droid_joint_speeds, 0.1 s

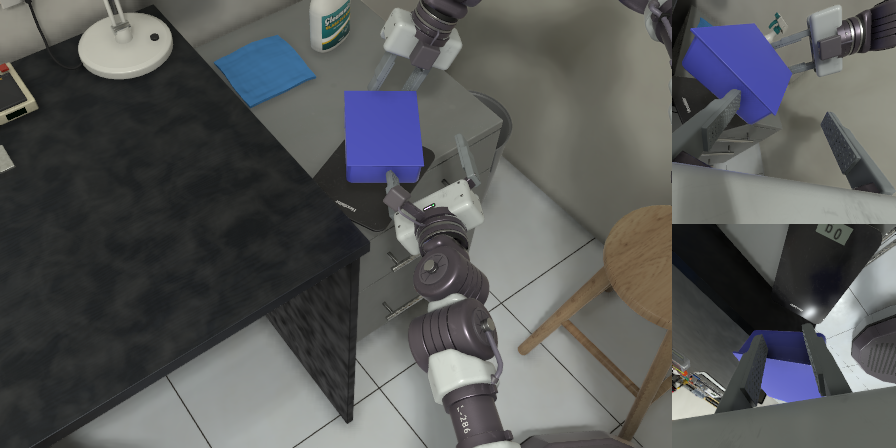R joints 102 103 -94 94 -73 7 -8, 368 -612 225, 43 9 -90, -90 1 -43, 44. L joints 50 -17 -84 78 -13 -9 -97, 329 -450 245, -3 -99 -15, -83 -6 55, 104. Torso joints 584. Camera 512 229 1038, -4 -59 -81, -100 8 0

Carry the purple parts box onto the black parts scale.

[-0.04, 0.00, 0.04, 0.01, 0.00, 0.01, 0.01, 0.58, 0.00, 0.00, -0.02, 0.01, 0.01, 0.00, 0.01, 0.00, -0.096]
